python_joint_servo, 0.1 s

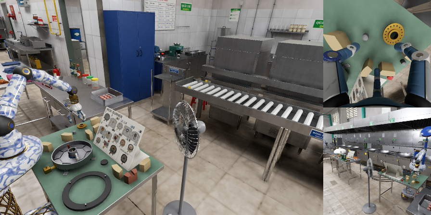R joints -28 45 -37 95 33 51 1, 555 12 117, -1 -1 -100, 92 -39 0, 89, tips 0 -53 147, 46 26 147, -45 26 147. Torso joints 593. Base. Camera -374 -1114 880, 83 35 -44, 40 -92 3
arm.servo_j([-0.484, 0.791, -0.646, 1.666, 0.569, 0.889, 0.014])
arm.gripper.move(0.089)
arm.move_thumb(0.000, -0.053, 0.147)
arm.move_index(0.046, 0.026, 0.147)
arm.move_middle(-0.045, 0.026, 0.147)
torso.move(0.593)
base.move(0.000, 0.000, 0.000)

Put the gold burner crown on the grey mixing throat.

arm.servo_j([-0.467, 0.893, -0.628, 1.477, 0.587, 0.961, 0.081])
arm.gripper.move(0.090)
arm.move_index(0.046, 0.027, 0.147)
torso.move(0.594)
